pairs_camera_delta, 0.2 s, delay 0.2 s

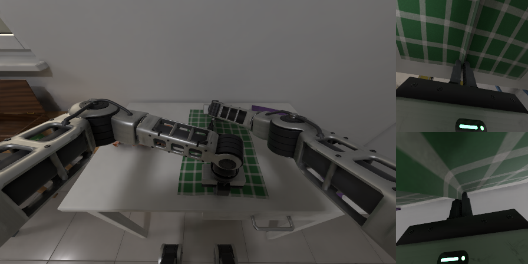R 86 -127 746, 4 -18 98, -100 -3 4, 3. L 67 190 430, 1 71 70, 100 3 -4, 7. Base. Head 0 45. Camera 593, 0 -71 -70

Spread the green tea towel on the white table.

R: position x=-1 y=-3 z=-4 rotation rx=-0.5 ry=-0.4 rz=+0.2 grip=+2 | L: position x=-3 y=-5 z=-5 grip=-5 | base forward=+0 left=+0 turn_left=+0.0 | head pan=+0.1 tilt=-0.1
